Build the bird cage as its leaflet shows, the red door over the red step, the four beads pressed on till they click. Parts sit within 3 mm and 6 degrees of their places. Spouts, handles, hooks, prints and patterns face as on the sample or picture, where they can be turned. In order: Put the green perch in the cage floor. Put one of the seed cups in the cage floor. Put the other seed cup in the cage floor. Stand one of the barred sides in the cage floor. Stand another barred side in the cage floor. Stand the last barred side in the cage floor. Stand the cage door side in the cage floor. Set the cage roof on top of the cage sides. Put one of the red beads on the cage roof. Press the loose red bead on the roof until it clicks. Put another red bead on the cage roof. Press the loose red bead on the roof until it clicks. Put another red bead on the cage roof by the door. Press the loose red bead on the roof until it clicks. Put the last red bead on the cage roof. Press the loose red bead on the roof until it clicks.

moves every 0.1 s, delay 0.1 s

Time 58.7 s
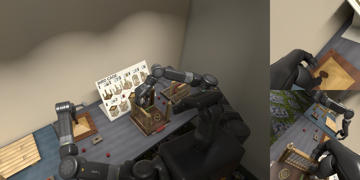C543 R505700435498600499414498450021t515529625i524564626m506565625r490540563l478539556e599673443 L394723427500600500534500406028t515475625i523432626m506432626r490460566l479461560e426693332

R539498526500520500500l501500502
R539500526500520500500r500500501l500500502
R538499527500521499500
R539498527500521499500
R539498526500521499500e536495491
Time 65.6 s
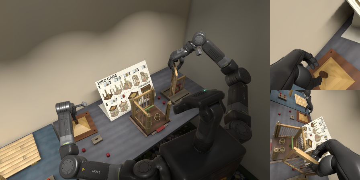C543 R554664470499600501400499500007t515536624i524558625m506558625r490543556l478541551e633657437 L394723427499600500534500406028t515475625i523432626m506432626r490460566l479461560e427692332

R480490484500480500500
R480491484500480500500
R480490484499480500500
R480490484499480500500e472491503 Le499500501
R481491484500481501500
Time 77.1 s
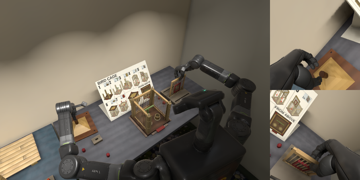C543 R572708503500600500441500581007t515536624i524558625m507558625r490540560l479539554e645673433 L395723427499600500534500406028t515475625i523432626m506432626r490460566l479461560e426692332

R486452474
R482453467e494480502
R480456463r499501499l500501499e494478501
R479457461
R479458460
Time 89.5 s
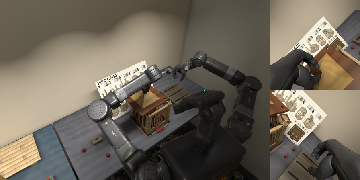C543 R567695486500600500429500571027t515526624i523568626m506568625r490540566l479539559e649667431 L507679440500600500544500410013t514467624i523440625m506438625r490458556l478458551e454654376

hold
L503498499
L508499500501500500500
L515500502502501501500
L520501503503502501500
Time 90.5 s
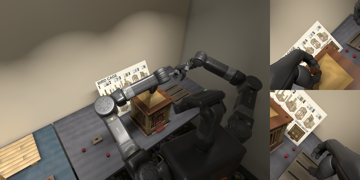C543 R567695485500600500429500571027t515526624i523568626m506568625r490540566l479539559e649667430 L518683443498600503542503409013t514467624i523440625m506438625r490458556l478458551e460651380

L499508499
hold
L500501498
hold
hold
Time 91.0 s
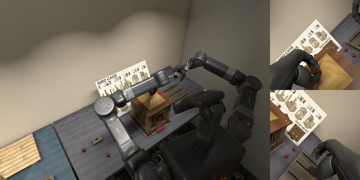C543 R567695485500600500429500571027t515526624i523568626m506568625r490540566l479539559e649667431 L518686443498600503541504409013t514467624i523440625m506438625r490458556l478458551e460653380

hold
L499501498
L500504498t502477491
L500506498
L500506499
hold
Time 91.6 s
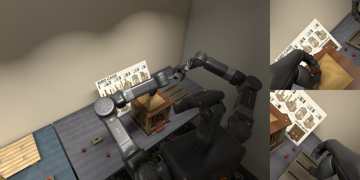C543 R567695485500600500429500571027t515526624i523568626m506568625r490540566l479539559e649667431 L518689443499600503541504409013t514467624i523440625m506438625r490458556l478458551e460654380

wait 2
L499499498t501488496i499506498m500507497
Lt500501500i500501500m500501500
Li500499500m500499500
Lt500501500i500498500m500498500
R498500499500499500500 L500498498t500501500i500498500m500498500
R497502499500497500500 L499497498t500502500i500497500m500498500
R494506500501494499500 L499492498t500506500i499494500m500494500r500500503l500501503
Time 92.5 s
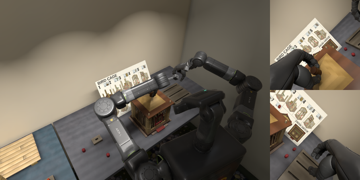C543 R566695485500600500429500570027t515526624i523568626m506568625r490540566l479539559e649667431 L518689443499600503541504409019t515470624i524437625m507435626r490458556l478458551e459655380

R491510501502491499500 L497487497t500503500i500497500m500497500l500502504
R488515501502488499500 L493481492500502500500t500503500i500497500r500501503l500501503
R487518502502485498500 L486481485500504500500r500503504l501502503
R486519502503484498500 L476493474500507500500r500502504l501501503
R485518502503483498500 L467510466500509500500r500502504l501501503
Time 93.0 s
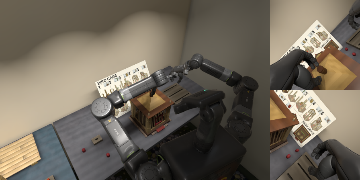C543 R562702487502600503417501556027t515526624i523568626m506568625r490540566l479539559e646669432 L514683440499600503538504408027t515474624i524432625m507432626r490460561l478461555e457652378

R485519501503484499500 L462524461499510500500r500500502e454520462
R485519502503484499500 L462528460499511500500r500500502l500500502e454524456
R486519502503484499500 L463529460499511500500r500500502e458523451
R487519503503484499500 L462530460499511500500l500500502
R486520502503484499500 L462531460499511500500r500500502
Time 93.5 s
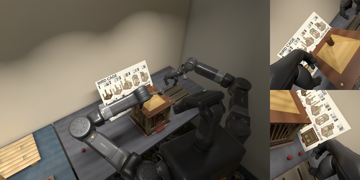C543 R555712489503600508405500532027t515526624i523568626m506568625r490540566l479539559e641674435 L497695421499600503521503402027t514474624i524432625m507432626r490460565l479461559e437661359

R486519502503484500500 L462530460499511499500
R486519502503483500500 L462529461499511500500
R487519503503483500500 L461529460499511500500
R486519503503484500500 L461529460499511500500
R487519503503484500500e482508505 L461530460499511500500
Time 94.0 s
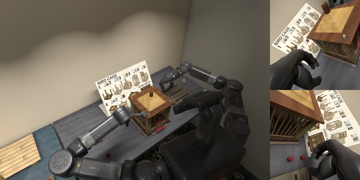C543 R548722491501599513400500504027t515526624i523568626m506568625r490540566l479539559e633679438 L479709403500600502503502400027t514474624i524432625m507432626r490460566l479461560e423673327

R487519502503484500500 L462530461499511500500
R487520503503484500500 L462530460499511500500
R487520503503484501500 L463530460499511500500
R489518503503485501500 L463530461499511500500
R491515502503487501500 L467530465499510500500
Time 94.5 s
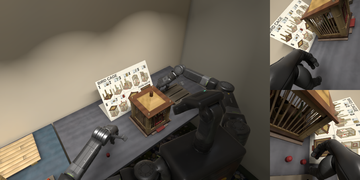C543 R541731492496598518402500478027t515526624i523568626m506568625r490540566l479539559e624684441 L460724383500600501485501401027t514474624i524432625m507432626r490460566l479461560e426675289

R493512501502490501500 L471530470499509501500
R496511501501494500500 L482526481500506501500
R498510501 L492519491
L499510497500501500500
R501502500
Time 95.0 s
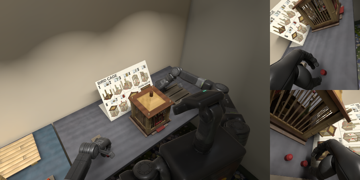C543 R538738493493598519406500466027t515526624i523568626m506568625r490540566l479539559e617688441 L450737373500600500475500403027t514474624i524432625m507432626r490460566l479461560e432671275

hold
L501499500
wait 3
R502499500 L502499500
L502499501
hold
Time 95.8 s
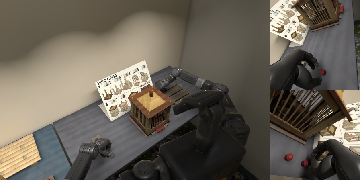C543 R538738493493598519406500467027t515526624i523568626m506568625r490540566l479539559e617689441 L450738373500600500474500403027t514474624i524432625m507432626r490460566l479461560e432672276

hold
R501499500
hold
R501502500
R501507501500499501500
R501515501
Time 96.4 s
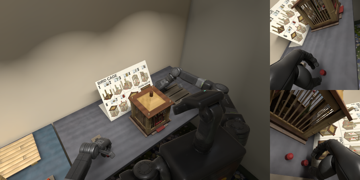C543 R539738493493598519406500467027t515526624i523568626m506568625r490540566l479539559e617689441 L451738374500600500474500403027t514474624i524432625m507432626r490460566l479461560e432672276

R500522501
R500524501501500500500t500506500i500493500m500495500
R501521500
R501513500i500493500m500495500
Rt500505500i500493499m500495500
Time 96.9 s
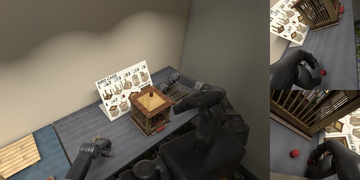C543 R538748494493598520406500466018t515531624i523562626m506564626r490540566l479539559e615694440 L450738374500600500474500403027t514474624i524432625m507432626r490460566l479461560e432672276

Rt500499500i500498499m500495500
Rt500499500m500494500
Rt501505498i500497499m500499499
Rt501512497i500495499m500499498r500500498l500501498
Rt501509498i500496500r500500497l501500497
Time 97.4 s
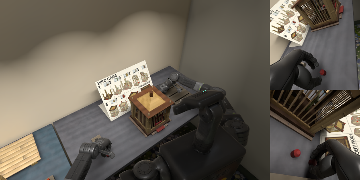C543 R538749494493598520406500466014t515530624i524559625m506560626r490540566l479539559e615694440 L450738374500600500474500403027t514474624i524432625m507432626r490460566l479461560e432672276

Ri499496499
Rm500496499r500500497l501500497
Rt501507498i499495498r500500497
Rl500500498
R501498500t501508498r500500497l500500498
